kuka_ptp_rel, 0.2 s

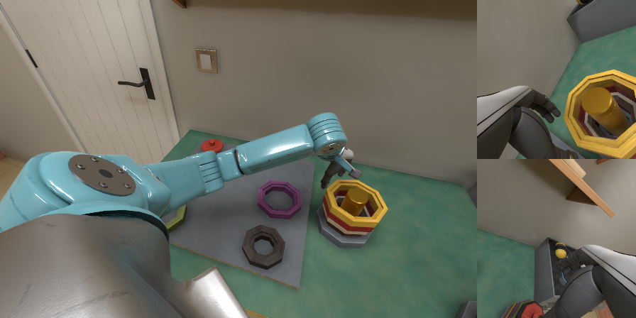R joints 115 19 -67 79 70 -103 55, 540 -89 520, 0 0 -100, 100 0 0, 96, tips 15 -12 123, 21 106 124, 4 106 125. L joints 46 33 -34 97 26 -82 36, 577 255 166, 1 2 -100, -100 -8 -2, 61, tips 15 -9 124, 21 -85 126, 4 -85 125. Torso joints 354. Base. Camera 103 68 618, 45 60 -66, 80 -60 0

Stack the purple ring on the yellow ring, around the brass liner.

L: PTP_REL {A1 -4.85, A2 5.63, A3 3.39, A4 -0.33, A5 4.20, A6 6.07, A7 -3.99}
L: GRIP(62.0)
